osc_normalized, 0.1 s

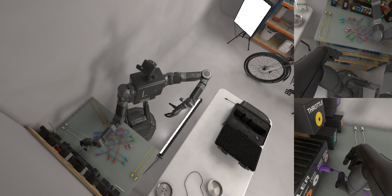R 269 -689 61, 24 -50 -83, -90 -43 0, 10, tips 18 29 106, 17 65 108, 6 44 74, -10 40 66, -21 39 60. L 236 134 258, -63 -41 -66, -71 65 27, 96, tips 15 12 123, 21 -106 124, 4 -106 125, -13 -107 122, -28 -104 102. Base. Camera 738 -481 1720, -40 28 -87, 37 92 13

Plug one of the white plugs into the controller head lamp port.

[-0.078, 0.009, 0.046, 0.004, -0.006, -0.049, 0.79, 0.000, 0.000, 0.000, 0.000, 0.000, 0.000, 0.000, 0.000, 0.000, 0.000, 0.000, 0.000, 0.000, 0.000, 0.000, 0.000, 0.000, 0.000, 0.000, 0.000, 0.000, -1.00, 0.000, 0.000, 0.000, 0.000, 0.000, 0.000, 0.000, 0.000, 0.000, 0.000, 0.000, 0.000, 0.000, 0.000, 0.000, 0.000, 0.000, 0.000]
